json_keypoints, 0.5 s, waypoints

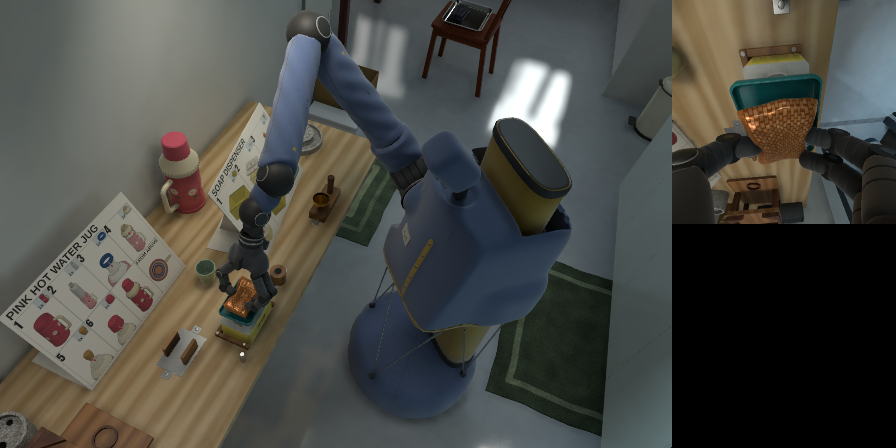R 691 97 131, 25 34 -91, -68 72 8, 43, tips 0 -35 159, 15 31 161, -15 29 160. Camera 718 789 1296, -23 -59 -78, -96 28 6
{"arm": {"points": [661.5, 56.4, 240.3, 712.5, 74.3, 128.7, 669.6, 119.7, 134.0], "thumb": [0.0, -35.2, 159.1], "index": [15.2, 31.0, 160.8], "middle": [-15.2, 29.0, 160.3]}}

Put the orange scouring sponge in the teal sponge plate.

{"arm": {"points": [658.3, 51.7, 258.5, 718.1, 60.3, 145.8, 657.8, 124.3, 153.2], "thumb": [0.0, -47.5, 173.9], "index": [15.2, 47.9, 176.5], "middle": [-15.2, 44.1, 173.7]}}
